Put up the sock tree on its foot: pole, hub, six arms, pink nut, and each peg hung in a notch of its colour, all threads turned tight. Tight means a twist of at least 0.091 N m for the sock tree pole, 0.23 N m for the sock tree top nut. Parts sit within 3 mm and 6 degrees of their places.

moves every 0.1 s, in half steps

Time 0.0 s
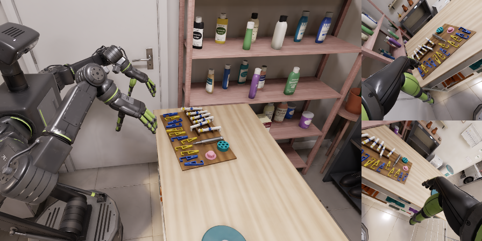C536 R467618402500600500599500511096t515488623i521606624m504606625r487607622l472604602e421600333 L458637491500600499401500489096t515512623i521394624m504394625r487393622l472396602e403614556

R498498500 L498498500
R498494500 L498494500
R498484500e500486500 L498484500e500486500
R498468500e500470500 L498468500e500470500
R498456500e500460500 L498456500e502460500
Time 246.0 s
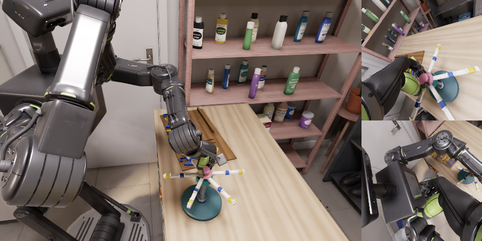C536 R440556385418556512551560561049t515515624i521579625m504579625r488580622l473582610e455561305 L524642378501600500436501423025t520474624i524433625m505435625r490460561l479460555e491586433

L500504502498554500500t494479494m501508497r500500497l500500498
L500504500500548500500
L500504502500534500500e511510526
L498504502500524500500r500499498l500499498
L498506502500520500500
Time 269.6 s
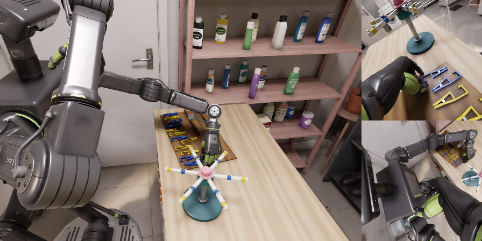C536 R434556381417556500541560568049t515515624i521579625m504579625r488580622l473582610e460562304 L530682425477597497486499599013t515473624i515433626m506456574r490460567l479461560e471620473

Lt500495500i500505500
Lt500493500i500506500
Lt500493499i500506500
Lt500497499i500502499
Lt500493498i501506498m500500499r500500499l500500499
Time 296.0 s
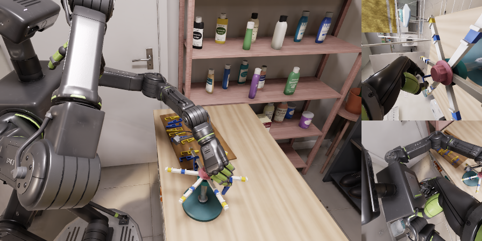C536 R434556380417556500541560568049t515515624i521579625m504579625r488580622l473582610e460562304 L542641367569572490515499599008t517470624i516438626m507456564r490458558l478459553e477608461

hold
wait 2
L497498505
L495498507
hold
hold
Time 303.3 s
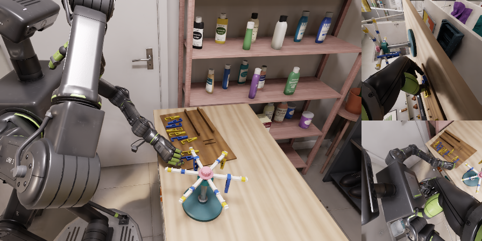C536 R434556381417556500541560568049t515515624i521579625m504579625r488580622l473582610e460562304 L505682429576561523471501596014t515473624i515432626m506457574r490460566l479461559e425648507

hold
hold
Lt500495500i501507500
hold
Li501507499
Lt500496500i501508499
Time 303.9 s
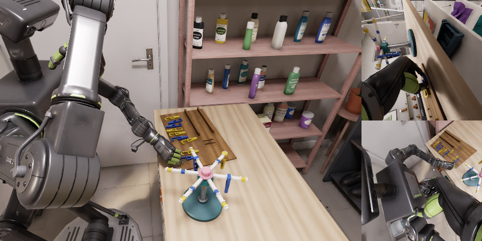C536 R434556381417556500541560568049t515515624i521579625m504579625r488580622l473582610e460562304 L505682429576561522471501596008t515470624i515437626m506457574r490460566l479461559e425648507

Lt500497499i500506498
Lt501492497i501509497m500500497r500500497l500499498
L498490500t501494498i501505498l501500497
L500474498m500500497r500500497
L502450498497500507500m500500497r500500497l501500498
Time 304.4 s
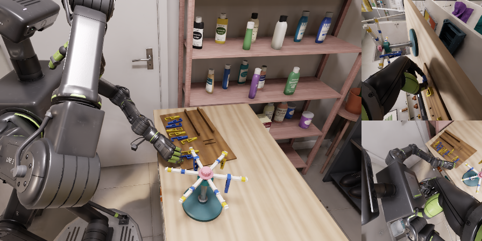C536 R434556381417556500541560568049t515515624i521579625m504579625r488580622l473582610e460562304 L505679429576561522471501596007t515470624i516439625m506456571r490460563l479461557e426648508

L505424493491502518500m500500497l500499498
L508408488485504525500
L509406482479504527500i500506499m500500497r500499498l500499498
L511408475474504525500i500505499
L514412469472504524500
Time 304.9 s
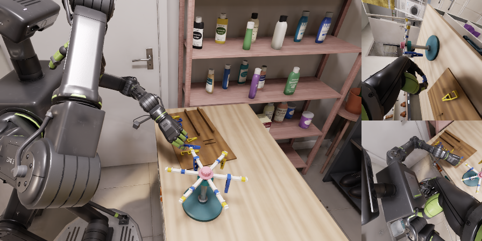C536 R434556381417556500541561568049t515515624i521579625m504579625r488580622l473582610e460562304 L508655424560579507473512596007t515470624i515439626m507456567r490459560l479459554e439636510

L517416464472506522500
L519422460472506522500
L519424453470504522500
L521424449470504522500
L521424443472504524500
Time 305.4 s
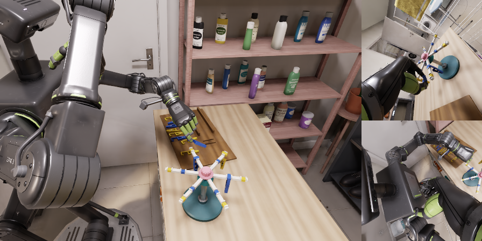C536 R434556381417556500541561568049t515515624i521579625m504579625r488580622l473582610e460562304 L513634410542589481473532591007t515470624i515439626m507456567r490459560l479459554e452629504

L523426439476502525500
L523428432481498528500
L520432427484496532500
L516438426490492533500
L512446424496488531500
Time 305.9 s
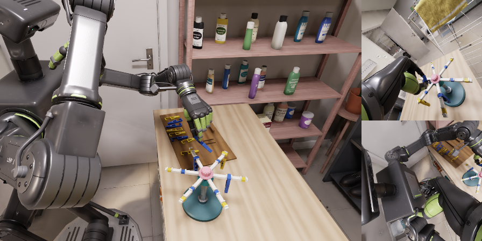C536 R434556381417556500541560568049t515515624i521579625m504579625r488580622l473582610e460562304 L518617390515594469459534585007t515470624i515439626m507456567r490459560l479459554e468620484

L504458424500486531500
L493472424504484530500t500494498i501506498
L483492432508480529500t500495499i501505499r499499499
L469518443509478527500
L463548456510478522500
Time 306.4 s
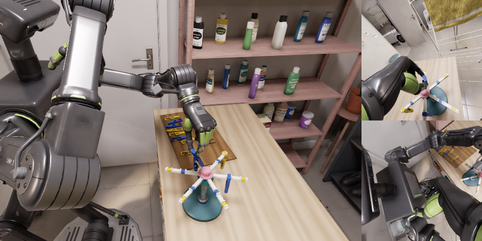C536 R434556380417556500541560568049t515515624i521579625m504579625r488580622l473582610e460562304 L514614372494597475440517578008t515470624i516439626m507456567r490458559l479459554e476610464

L462574473512476520500
L473586485513476516500
L488590490510478510500e492530489
L498576490507484505500
L505552493504490501500
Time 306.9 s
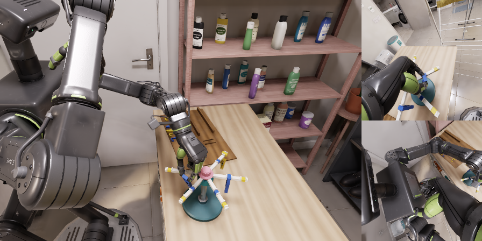C536 R434556380417556500541560568049t515515624i521579625m504579625r488580622l473582610e460562305 L509638366486598483423500564007t515470624i516439626m507456567r490458559l479459554e474618460

L505528495
L500510500
hold
hold
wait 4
L499498504
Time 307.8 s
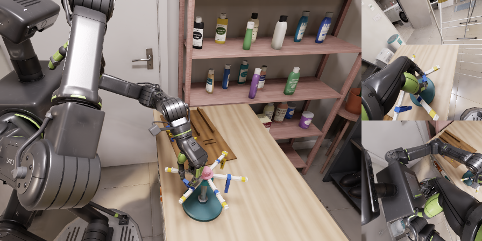C536 R434556380417556500541560568049t515515624i521579625m504579625r488580622l473582610e460562305 L510641366486598483423500563007t515470624i516439626m507456567r490458559l479459554e473620459

hold
hold
hold
L500500498498498498500
L503502493495496497500
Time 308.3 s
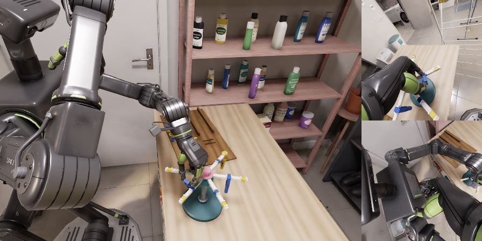C536 R434556380417556500541560568049t515515624i521579625m504579625r488580622l473582610e460562305 L510641366487597482422501563007t515470624i516439626m507456567r490458559l479459554e473620459

L506502491
L510500490500498498500
L514498489
L514496489
L509500496
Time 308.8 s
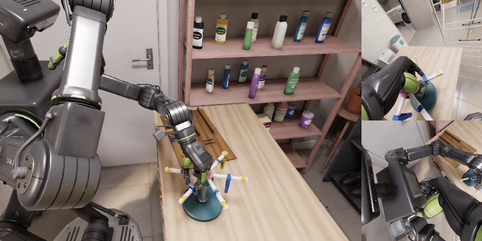C536 R434556380417556500541560568049t515515624i521579625m504579625r488580622l473582610e460562305 L514641362488598481421502562007t515470624i516439626m507456567r490458559l479459554e473619456

L502504502
L499508504t501495499
L497510505
hold
hold
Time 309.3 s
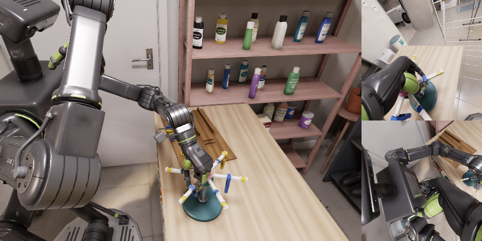C536 R434556380417556500541560568049t515515624i521579625m504579625r488580622l473582610e460562305 L514644363489598481421503562007t515470624i516439626m507456567r490458559l479459554e473620456

hold
L498498502t501497499i500503499
Lt501500500i500500501
Lt500502500i500498500
Lt500504500i500496500
Lt500505500i500496499
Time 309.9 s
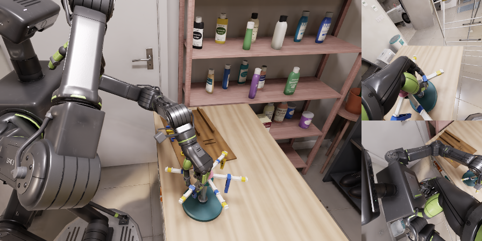C536 R434556380417556500541560568049t515515624i521579625m504579625r488580622l473582610e460562305 L514644363488598481421503562010t515471624i516437627m507456567r490458559l479459554e473620456

Lt500503500i500494499m500500501r500500501l500500501
Lt499500500i500497499m500500502r500500502
Lt500499500m500499504r500499503l500500503
Lm500499504r500499503l500500503
Li499501500r500500502l500500502
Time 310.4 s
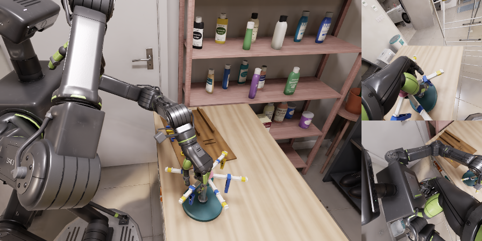C536 R434556380417556500541560568049t515515624i521579625m504579625r488580622l473582610e460562305 L514644363488598481421503562015t515474624i516432625m507456570r490458562l478459556e473620456

L498492502m500500502r500500502l500500502
L498484502m500500502
L496478501r500500502
L496478501r500501501l501501501
L498482502m500501501
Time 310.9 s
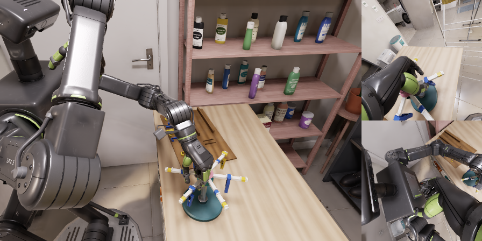C536 R434556380417556500541560568049t515515624i521579625m504579625r488580622l473582610e460562305 L514641363488598481421503562015t515474624i515432625m507456573r490458564l478459558e474619455

L498490502r500501501
Lm500501501l500501501
Lr500501501
hold
hold
